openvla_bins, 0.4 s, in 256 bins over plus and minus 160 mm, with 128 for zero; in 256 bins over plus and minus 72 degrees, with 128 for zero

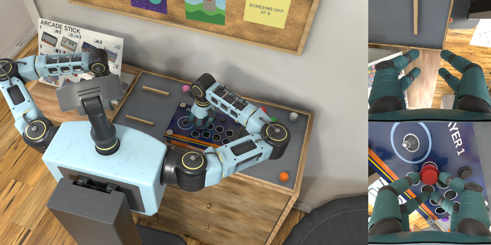R 72 3 1385, 2 59 81, 77 -52 37, 28, tips 19 -22 131, 19 22 131, -19 8 127, -19 -8 127. L -292 -82 1389, 2 59 81, -26 78 -57, 34, tips 18 25 131, 19 -25 131, -19 -25 131, -19 25 131. Base. Camera 1227, -1 -59 -81

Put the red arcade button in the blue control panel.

129 129 128 128 128 128 31 128 128 128 128 128 128 128 128 128 128 128 128 128 128 128 128 128 128 78 128 128 128 128 128 128 128 128 128 128 128 128 128 128 128
